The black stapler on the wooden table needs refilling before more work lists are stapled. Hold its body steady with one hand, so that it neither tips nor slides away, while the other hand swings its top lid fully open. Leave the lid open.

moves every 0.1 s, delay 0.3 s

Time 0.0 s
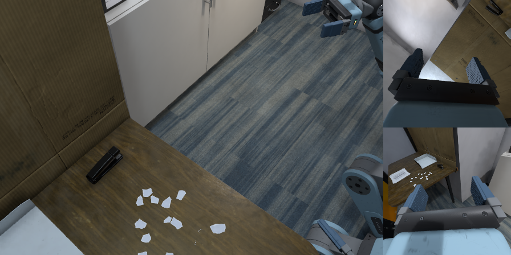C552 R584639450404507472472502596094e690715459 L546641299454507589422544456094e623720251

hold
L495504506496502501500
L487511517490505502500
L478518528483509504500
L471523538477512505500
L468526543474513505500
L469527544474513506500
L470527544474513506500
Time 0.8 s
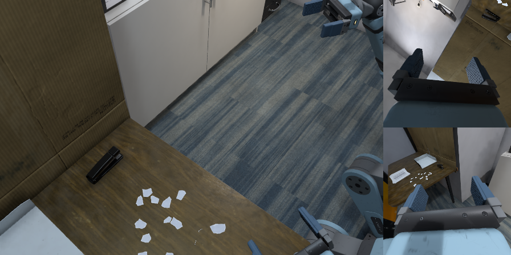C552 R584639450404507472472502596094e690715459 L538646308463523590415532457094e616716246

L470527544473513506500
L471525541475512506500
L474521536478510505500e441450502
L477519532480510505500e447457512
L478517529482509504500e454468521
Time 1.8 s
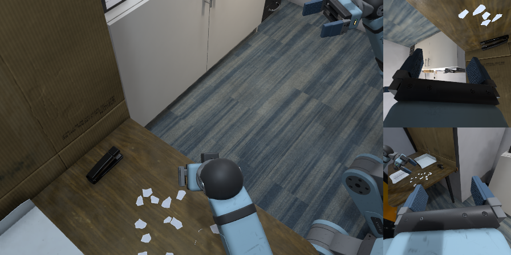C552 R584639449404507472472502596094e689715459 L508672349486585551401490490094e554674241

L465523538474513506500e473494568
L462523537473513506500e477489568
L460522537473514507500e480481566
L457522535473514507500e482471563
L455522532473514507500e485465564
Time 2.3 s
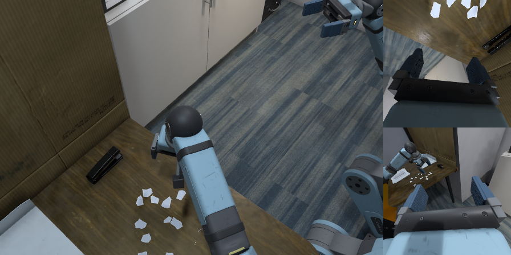C552 R584639449404507472472502596094e689715459 L489684368486598512404483521094e537674274

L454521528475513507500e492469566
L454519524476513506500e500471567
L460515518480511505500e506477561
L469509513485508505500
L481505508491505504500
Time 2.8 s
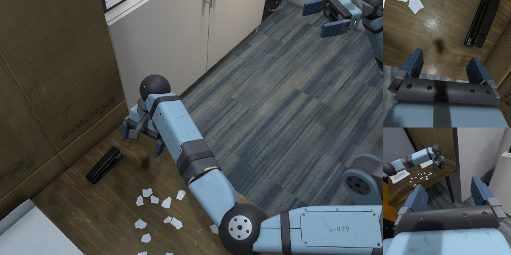C552 R584639450404507472472502596094e690715459 L465697385473591467414493551094e528659310

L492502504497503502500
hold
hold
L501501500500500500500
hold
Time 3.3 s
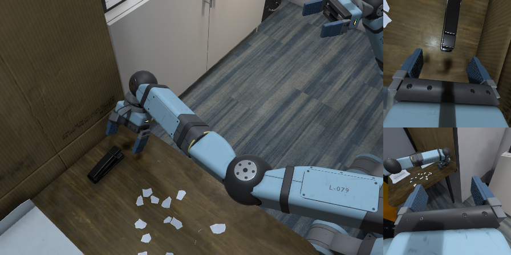C552 R584639450404507472472502596094e690715459 L453701390464581453421500561094e531652333

L501501499499500501500
L505504497496499503500
L509507495494497505472e498500498
L510510495493497505500e499499499
L508510496493498505460e501501501
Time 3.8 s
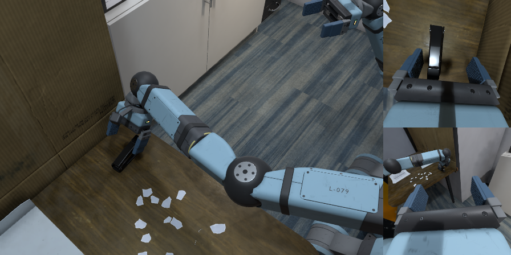C552 R584639450404507472472502596094e690715459 L453701389463580452421500561094e531652333

L506509497496499503469e500501501
L503506499498499501500e502502501
hold
L501501500500500500500
L500500500500500500460
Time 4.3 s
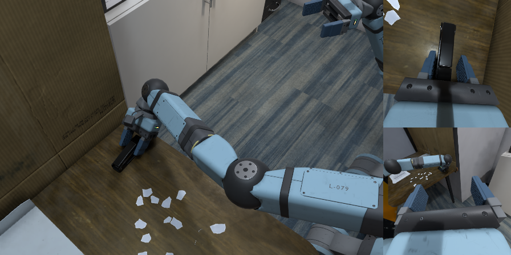C552 R584639450404507472472502596094e689715459 L458706387459571443418500558046e531653332

L500500500500500500460
L500501500500500500470
hold
hold
hold
hold
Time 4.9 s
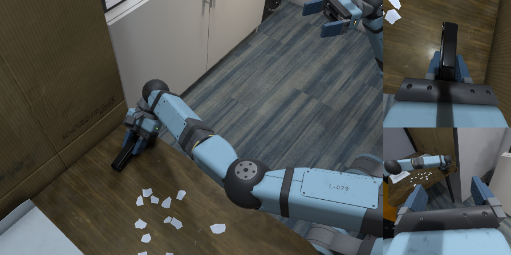C552 R584639450404507472472502596094e690715459 L458706387459571442418500557029e531653332

hold
R500502496502497499500 L506491501500504500500e493492490
R500504492503493497500 L513483503500510500500e488484476
R501506488505490495500 L519479503500519500500e485482464
R501507485506488495500 L524480504500528499500e486485455
R501507484507486494500 L530482505500532499500
R501507484507486494500 L536483507500533500500
R502508484506486494500 L542483508500533500500
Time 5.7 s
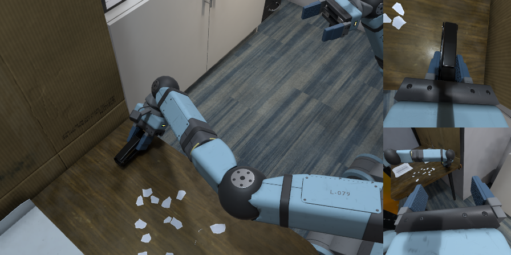C552 R584641446408512464463499593094e690713463 L463701388450570450429500570029e527648322

R502507484507486494500 L547483508500533500500
R502507485507486494500 L551483509500533500500
R502507485507487494500 L555484509500533500500
R502507485507487494500 L558485510500533500500
R501507485507486494500 L561485510500533500500
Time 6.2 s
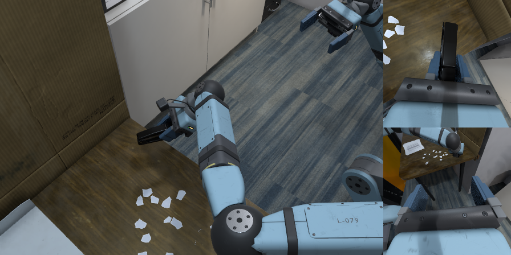C552 R585645437422528444440493579094e688707471 L484692392430571489484500599029e523641299

R502507485506486494500 L563486510500533500500
R502508485506486494500e486491504 L563488509500532500500
R502509485507486494500e485491503 L564488509500532500500
R502508486507487494492e485490503 L565489509500532500500
R503509486507487494500 L566490509500532500500
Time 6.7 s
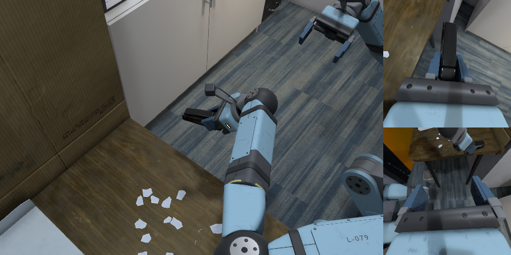C552 R586649429443544431420491560094e682700476 L517684398437571532545500589029e523637287

R502510486507486494486 L566491508500533499500
R502510486507486495500 L566492508501533499500
R502510486506487494492 L565493507501533500500
R503510488506488494500 L561495506500532500500
R502512489506489495486 L555496505500530500500e498489518
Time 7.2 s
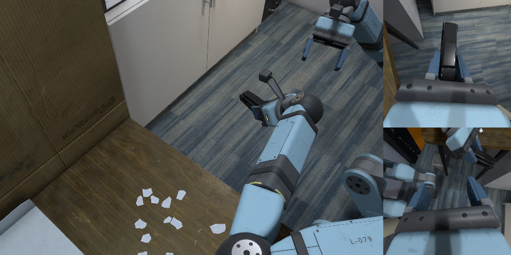C552 R587654421468559426407494536078e673694477 L553679403467571562588500547029e523634286

R500518488 L542497504501524500500e499490516
R499524488501498499490 L529498502500517500500e499491512
R499524490 L515498501500510500500
R499519493500500500492 L505499501
R499513496
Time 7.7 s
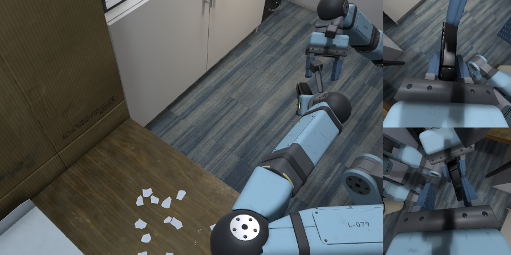C552 R588662414488568428401500516056e667691476 L584677407504571570600500494029e522631295

R499507499
R500503500
hold
hold
R500500501500498501493
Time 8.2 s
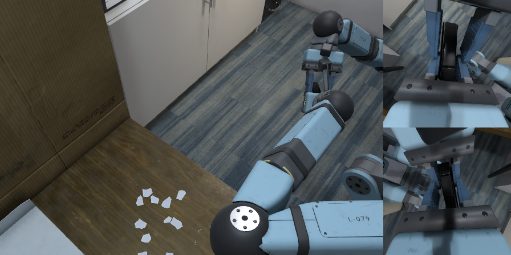C552 R588671410489568428401501515038e670695474 L587676407511571570599500485029e522629296

R499500502500497501483
hold
hold
R500499500500500499496
hold
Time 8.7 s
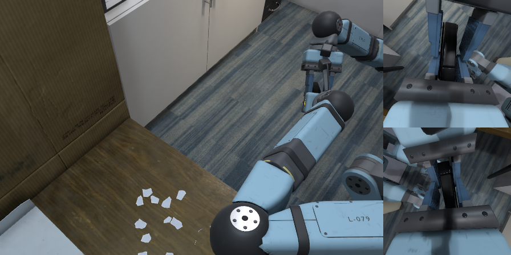C552 R588671411490568427401500513025e670695474 L587676407510571570599500485029e522629296

R500500500500500500500
hold
R500498501498500500500
R500496501496500500500
R501493502494500501500
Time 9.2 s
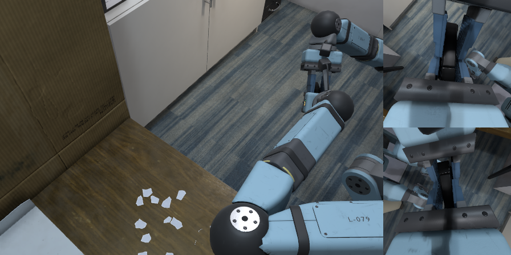C552 R588671411491568427401500513023e670695474 L587676407511571570599500485029e522629296

R501490503492500501500
R501487507488500502500e505510493
R501484511485500502500e507512491
R502485515484500502500 L500501498499500500500
R503485518483500502500
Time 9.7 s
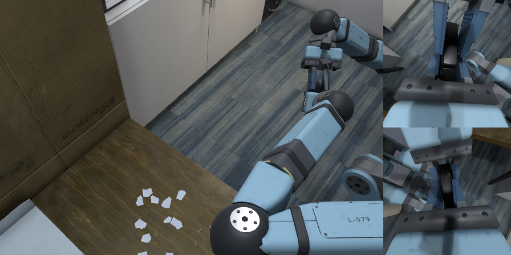C552 R588668411490559420401500512023e671697473 L587676407511570571599500485029e522629296

R503489521482501502500
R503492523483500502500 L500500498
R503496522484500503500
R503499521485500502500
R503502518487500502500
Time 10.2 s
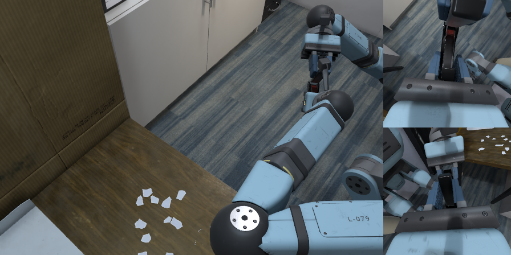C552 R589661420488527405401500513023e676704467 L587676408511571570599500485029e522629297

R502503515490500501500
R501503511494500501500
R501503508497500500522
R501502505498500500500
R500501504
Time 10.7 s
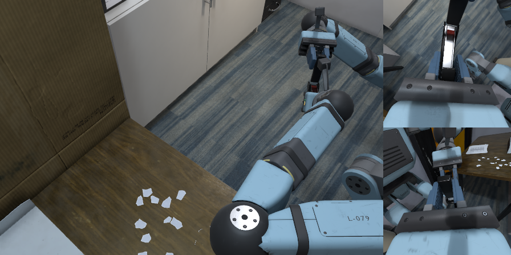C552 R590661428487502401401500513023e681711462 L587676408511571570599500485029e522629297

R500500502
hold
hold
hold
hold
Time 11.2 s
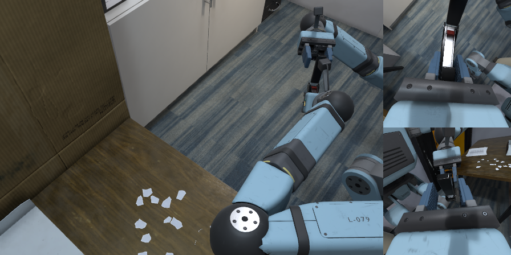C552 R590661430487499401401500513045e682711461 L587676407511571570599500485029e522629296

hold
R501495507500500500514
R503490514500501500540
R505487523500501500540e499494510
R506486529500501500523 L498500500500499500500
R506485531 L487500499500492500500
R507487529500501500500 L473500498500484500500
R505491522 L457501496500477500500
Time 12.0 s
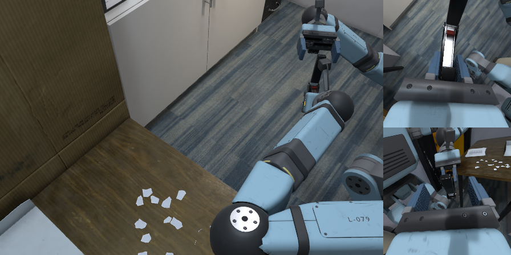C552 R591658436486499401401500514089e682710464 L587676407511571570599500485029e522629296

R503494514 L445502496500471500500
R501497507 L439505494500468500500
L436505494501468500500
R500500500 L436506493500468501500e501503492
L436507492500468501500e501503497
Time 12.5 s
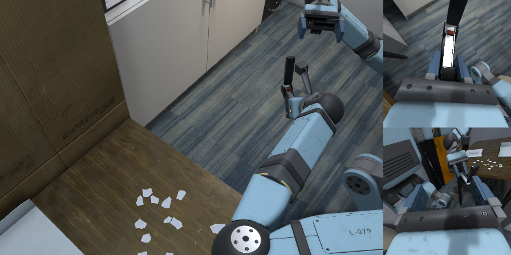C552 R594652450485499401401500515094e682705471 L569677405487571569598500519029e523633289

L436508493500469500500e501504501
R500500500 L436509492500469500500e500504503
L438510491500469501500
L439511491500469501500
L439511492500469500500
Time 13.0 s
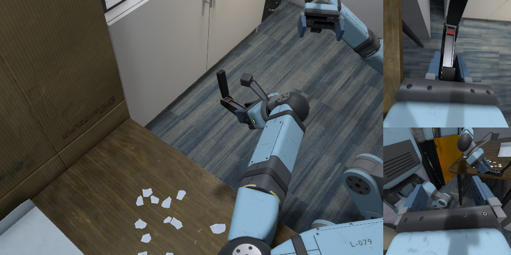C552 R594651450485499401401500515094e682705471 L534681401450571549570499572029e523635285

L440512491500468500500
L442513491500468501500
L445514491499468501500
L449514492500467500500
L453515492500468500500
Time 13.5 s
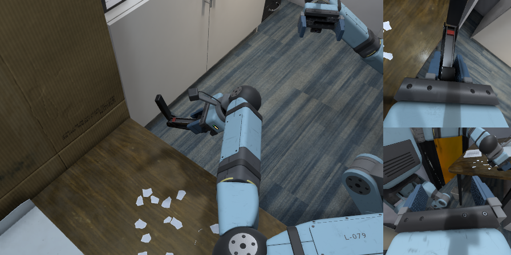C552 R594651450485499401401500515094e682705471 L500687395431571512516499599029e523639291

L458515493500468501500
L463515494500468501500
L470515495500470500500
L475514495500472500500
L479511497500478500500
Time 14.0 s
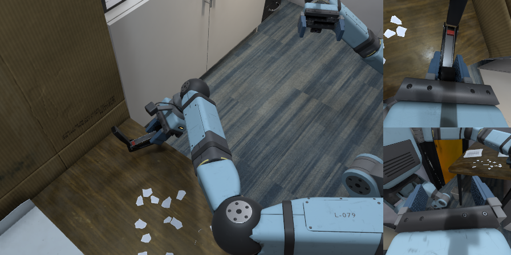C552 R594651450485499401401500515094e682705471 L472696390437571469455500589029e524645308

L484508499500484500500
L491508499500492501500
L498509500
L500508501
L500506501499500500525
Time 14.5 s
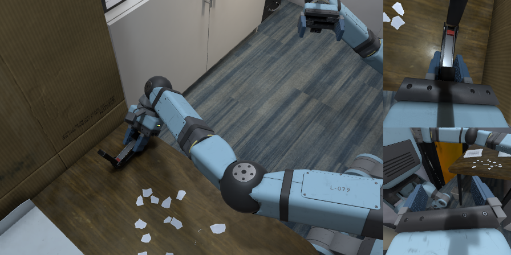C552 R594651450485499401401500515094e682705471 L458703387459571443419500559029e529649330

hold
hold
hold
L500501500
L500501500
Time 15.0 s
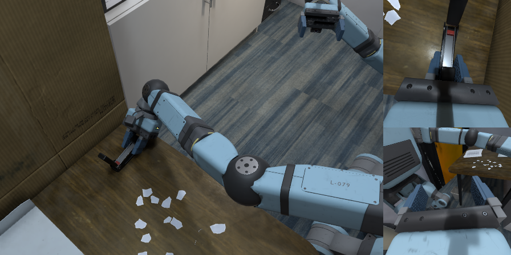C552 R594651450485499401401500515094e682705471 L458706387459570442418500558031e531651333

hold
hold
R500500500 L503488504501500500506
L507473509501500500540
L510460514500500500500
L513456517
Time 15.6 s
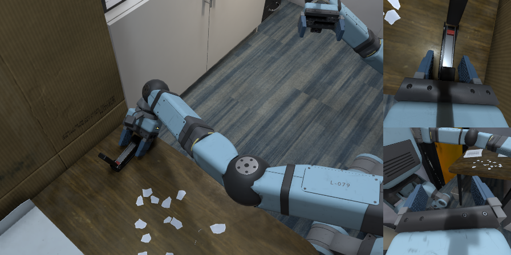C552 R594651450485499401401500515094e682705471 L458706387459570442418500558054e531651333

L513458519
L512463518e500476511
L510472514
L507482508
L503493503
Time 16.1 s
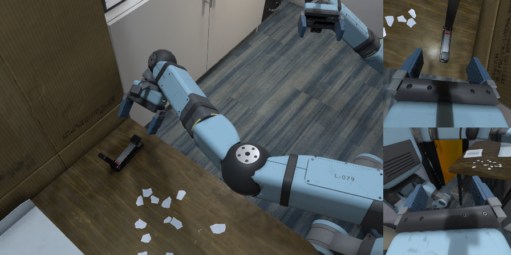C552 R594651450485499401401500515094e682705471 L464684396459571442418500558094e529641334

L500498501
hold
hold
hold
L500501500
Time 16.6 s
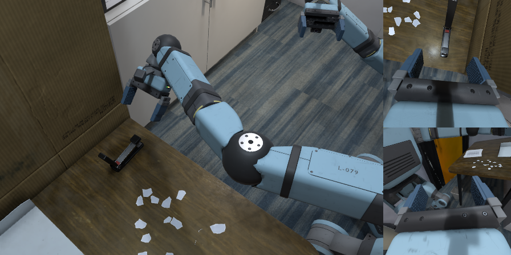C552 R594651450485499401401500515094e682705471 L466678399459571442418500558094e529636336

hold
hold
hold
hold
hold
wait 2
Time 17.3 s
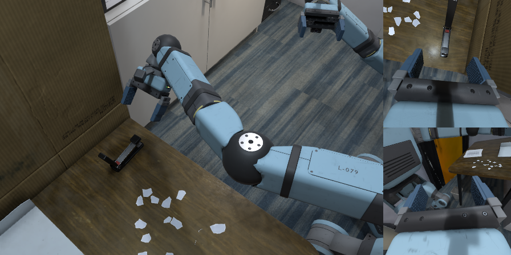C552 R594651450485499401401500515094e682705471 L466678399459571442418500558094e529636337

hold
hold
hold
hold
